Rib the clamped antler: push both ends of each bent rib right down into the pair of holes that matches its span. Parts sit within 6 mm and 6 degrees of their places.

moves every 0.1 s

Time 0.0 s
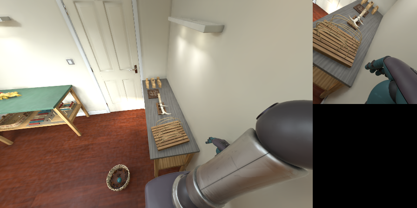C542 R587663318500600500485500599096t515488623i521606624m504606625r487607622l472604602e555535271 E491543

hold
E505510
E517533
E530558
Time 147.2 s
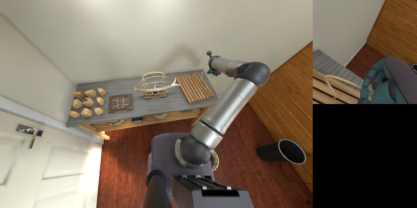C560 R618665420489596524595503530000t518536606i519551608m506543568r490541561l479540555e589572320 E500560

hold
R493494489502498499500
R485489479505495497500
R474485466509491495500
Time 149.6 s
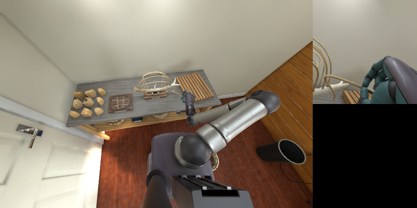C560 R552673370477556580525424560000t518537606i519552608m507545563r490543557l478542552e612595305 E500560

R453514485514484492500t500502499i500497498
R451513485514484491500m500499502r500499501l501499501
R447513485514484491500i500498499m500499503r500499502l501499502
R443511487514485492500m500499503r500499503
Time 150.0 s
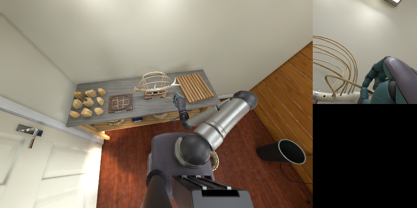C560 R534677365467545583505413549000t518537606i519552608m507544565r490542558l479541553e608609316 E500560

R440510489513486493500m500500502r500499502l500499502
R439506492510489494500e472535527
R440503496506493496500e473530524
R447499500
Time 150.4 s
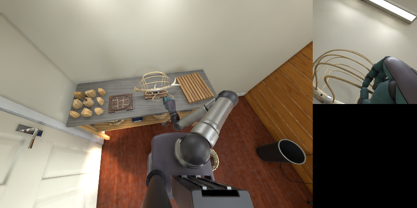C560 R512680363459538583494408539000t518537606i519552608m507544567r490541560l478540554e598622326 E500560

R458496504
R471496505
R485497504
hold
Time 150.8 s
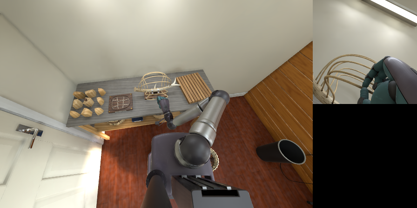C560 R503679365459538583493408539000t518537606i519552608m507544567r490541560l478540554e592627330 E500560

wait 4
R501499499
hold
R501500499
hold
hold
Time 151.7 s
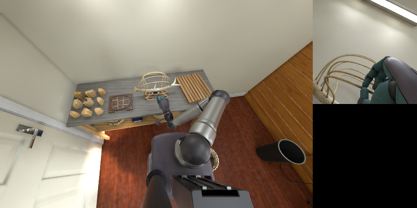C560 R503679365459538583493408539000t518537606i519552608m507544567r490541560l478540554e592627330 E500560

hold
R500502500502499501500
R501504501503498501500
R501506502504498501500
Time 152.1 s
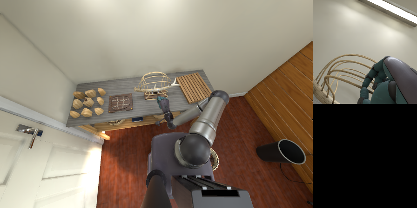C560 R503680365458536583494407537000t518537606i519552608m507544567r490541560l478540554e591627331 E500560

R501505502
R500504500502499500500
R500501499
R500500499
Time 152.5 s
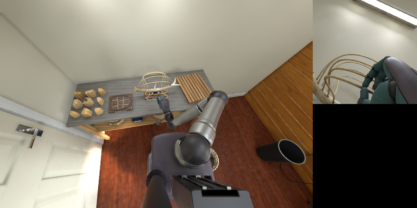C560 R503681366457534583493406535000t518537606i519552608m507544567r490541560l478540554e591629331 E500560

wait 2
R500500500
R500500501
R500501504
R499502506
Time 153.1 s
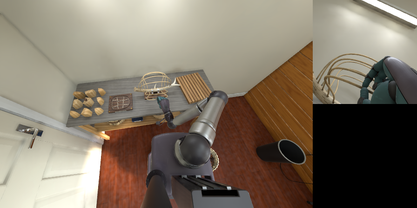C560 R503681367457534583493406535000t518537606i519552608m507544567r490541560l478540554e591629331 E500560

R499504508
R498504508
R498504508
R498503507
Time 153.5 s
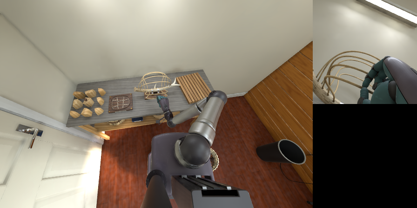C560 R503683370456534583493406535000t518537606i519552608m507544567r490541560l478540554e590629332 E500560

hold
R500501502
Rt501502499m500500501r500500501
Ri501497498
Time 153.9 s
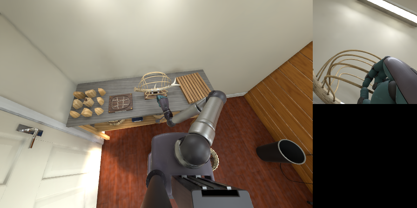C560 R502683371456534583493406535000t518537606i519552608m507544567r490541560l478540554e589629332 E500560

Rt501503499m499500500r500500499
R500499499i501496498m500500498r500501498l501501499
hold
Rm500501498r500501498l500501498
hold
Ri500497498
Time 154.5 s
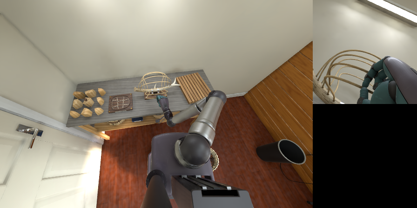C560 R502683371457534583493406535000t518537606i519552608m506545565r490542558l478541552e589629332 E500560

Rt500501499i500499499
Rt500499500i500501500m500499501r500500501l501500501
Rt500497500i500503500
Rt500495501i500505500
Rt500491500i499512500m500500502r500499503l500499502
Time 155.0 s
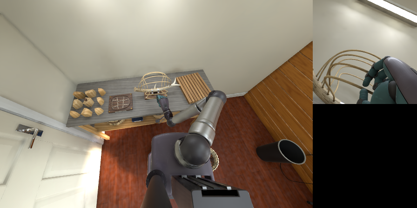C560 R502683371457534583493406535001t518533606i519555608m506544566r490542559l479541553e589629332 E500560

R500500499t500496500i499509500m500500506r500498504l500500503
Rm500500506r500500504
Rt499501500i499502500m500500506r500500503l500500503
R502495491r500500502
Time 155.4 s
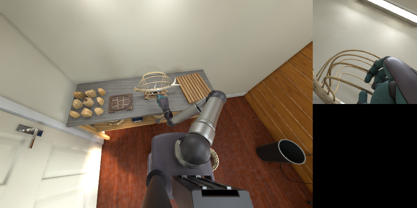C560 R502683371457534583493406535008t518530606i518564608m506544573r490541563l478541557e589629332 E500560

R504488481499500500500r500500502
R505477476495500499500m500500501r500500502l500500501
R504468478489500499500
R503462484484500498500r500499501l500499501
